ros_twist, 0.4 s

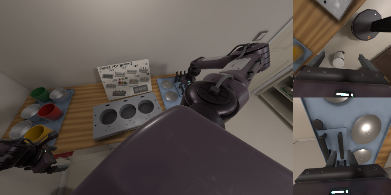R 237 -718 98, 16 -13 -98, 64 77 1, 34. L 436 192 215, 0 -1 -100, -100 -1 0, 110. Base. Head -49 55. Camera 102 -58 761, 37 -43 -82, -76 -65 0

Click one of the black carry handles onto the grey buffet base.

right_twist: {linear: {x: -0.004, y: -0.001, z: -0.033}, angular: {x: 0.00, y: 0.00, z: 0.00}}
right_gripper: {position: 0.034}
left_twist: {linear: {x: 0.000, y: 0.000, z: 0.000}, angular: {x: 0.00, y: 0.00, z: 0.00}}
left_gripper: {position: 0.110}
cmd_vel: {linear: {x: 0.000, y: 0.000}, angular: {z: 0.000}}
head: {pan: 0.00, tilt: 0.00}
